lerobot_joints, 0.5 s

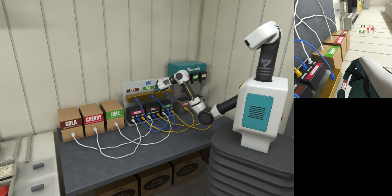R joints 42 -3 103 12 -87 -74, 641 -199 315, 68 -35 -65, 46 89 0, 12, tips 17 28 107, 18 66 107, 7 44 74, -10 40 66, -22 39 59. Torso joints 392. Base. Camera -40 924 753, 53 -77 -35, -82 -57 0
{"j1.pos": 42.2, "j2.pos": -2.8, "j3.pos": 102.9, "j4.pos": 12.1, "j5.pos": -86.9, "j6.pos": -74.0, "grip.pos": 13, "thumb_x.pos": 17.3, "thumb_y.pos": 27.8, "thumb_z.pos": 106.6, "index_x.pos": 17.7, "index_y.pos": 66.0, "index_z.pos": 107.4, "middle_x.pos": 6.6, "middle_y.pos": 43.9, "middle_z.pos": 74.0, "ring_x.pos": -10.2, "ring_y.pos": 40.4, "ring_z.pos": 66.3, "little_x.pos": -21.7, "little_y.pos": 39.3, "little_z.pos": 59.3, "t1.pos": 392.0, "forward.pos": 0.0, "left.pos": 0.0, "turn_left.pos": 0.0}

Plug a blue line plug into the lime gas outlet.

{"j1.pos": 42.2, "j2.pos": -4.9, "j3.pos": 104.8, "j4.pos": 10.2, "j5.pos": -89.1, "j6.pos": -74.0, "grip.pos": 13, "thumb_x.pos": 17.6, "thumb_y.pos": 27.3, "thumb_z.pos": 106.4, "index_x.pos": 17.9, "index_y.pos": 66.4, "index_z.pos": 107.3, "middle_x.pos": 6.6, "middle_y.pos": 43.4, "middle_z.pos": 73.3, "ring_x.pos": -10.2, "ring_y.pos": 40.4, "ring_z.pos": 66.4, "little_x.pos": -21.4, "little_y.pos": 39.2, "little_z.pos": 59.0, "t1.pos": 392.0, "forward.pos": 0.2, "left.pos": -0.1, "turn_left.pos": 0.0}
